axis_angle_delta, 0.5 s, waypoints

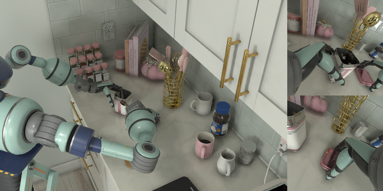R 524 -416 16, 8 14 -99, 88 -48 0, 96, tips 15 -10 123, 21 101 126, 4 107 125, -12 104 122. L 604 -244 68, -17 -80 -57, -98 21 -1, 96, tips 15 12 123, 21 -106 124, 4 -106 126, -13 -107 122. Camera -690 -847 1197, 74 27 -61, 34 -94 0

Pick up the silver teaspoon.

right position: -0.1 0.0 3.7; rotation: 0.58 0.82 -0.03 0.5; gripper: 9.6; thumb: 0.0 -0.1 0.0; index: 0.0 0.3 0.0; middle: 0.1 -0.3 0.0; ring: 0.0 0.0 0.0
left position: 0.8 4.2 3.0; rotation: -0.88 -0.15 -0.45 0.4; thumb: 0.0 0.0 0.1; index: 0.0 0.0 0.1; middle: 0.0 0.0 0.0; ring: 0.0 0.0 0.0
